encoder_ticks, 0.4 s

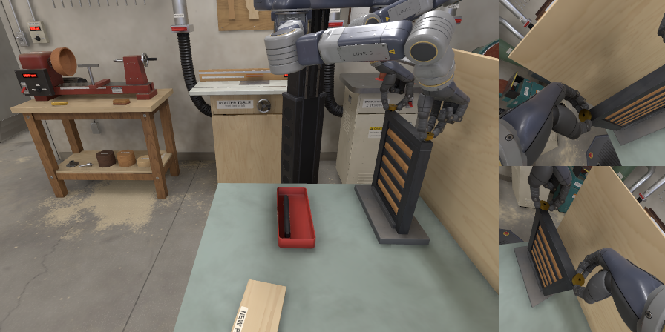R joints 31 86 -79 53 115 -87 -75, 573 -150 315, 0 0 -100, -12 99 0, 20, tips 14 29 124, 24 64 125, 6 63 125, -10 40 63, -21 39 56. L joints -16 111 -111 86 99 -106 157, 382 -37 313, 0 0 -100, -47 -88 0, 20, tips 16 -26 124, 24 -60 125, 6 -62 125, -10 -40 65, -21 -39 59. Torso joints 690. Base. Camera 974 -790 578, -80 37 -47, 44 90 -3
2404,3028,1154,2653,3361,1059,1194,20,14,29,124,24,64,125,6,63,125,-10,40,63,-21,39,56,1868,3307,785,3032,3170,845,3833,20,16,-26,124,24,-60,125,6,-62,125,-10,-40,65,-21,-39,59,690,0,0,2048

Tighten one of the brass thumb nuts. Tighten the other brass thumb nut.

2541,3055,1078,2918,3234,1351,1713,5,16,43,120,22,58,123,6,57,123,-10,40,59,-21,39,53,1982,3320,849,3241,2955,974,3551,4,15,-41,120,23,-52,123,6,-54,122,-9,-40,61,-21,-40,55,691,0,0,2048
